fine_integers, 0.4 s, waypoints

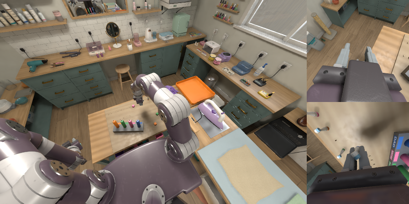R 523 -150 132, 5 -7 -100, -94 32 -7, 13. L 366 366 216, 71 42 -57, 36 -91 -22, 44. Base. Camera 9 -30 867, 53 -25 -81, -42 -91 0
52294,-14988,13169,18173,-25518,1357,1255,36570,36551,21623,-24809,-3304,-12051,4386,0,0,0

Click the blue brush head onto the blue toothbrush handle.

48341,-12974,15664,9584,-29687,-347,34,36556,36528,21636,-24816,-3307,-12056,4386,-17,21,1
